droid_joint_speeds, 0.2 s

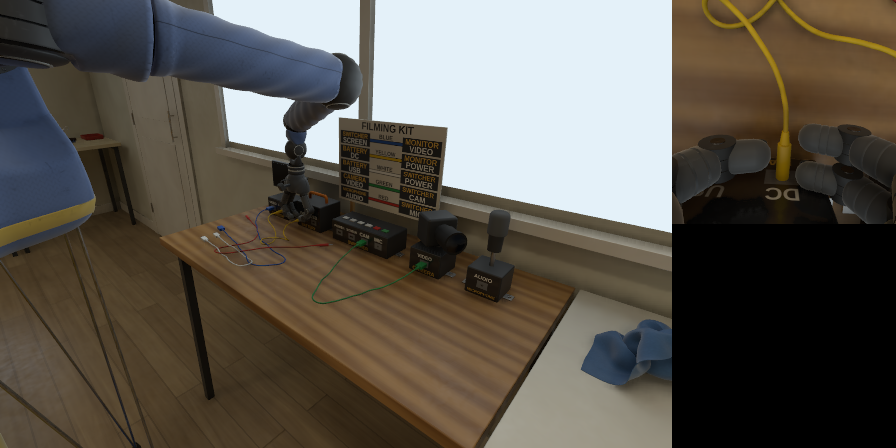R joints 80 28 -101 76 -73 -4 68, 857 -174 39, -3 1 -100, 33 94 0, 19, tips 0 -21 159, 15 20 160, -15 20 160. Torso joints 821. Base. Camera -228 -840 540, 84 39 -38, 42 -91 -1

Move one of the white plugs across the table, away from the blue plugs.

[0.13, 0.08, -0.05, 0.24, -0.01, 0.06, 0.18, 0.82, 0.000, -0.022, -0.001, 0.000, 0.022, 0.000, 0.000, 0.016, 0.000, -0.002, 0.000, 0.000, 0.00]
